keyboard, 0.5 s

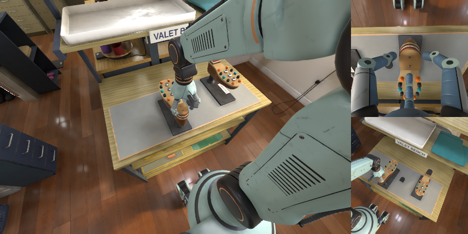R 30 443 339, 1 100 1, -99 1 12, 63, tips 0 -39 147, 34 20 146, -34 19 147. Base. Camera 661, 0 84 54, 100 0 0

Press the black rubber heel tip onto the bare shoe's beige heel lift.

> d35 r14 w68 k1 q17 x3 thumb 0 2 0 index -2 -1 0 middle 2 -1 0
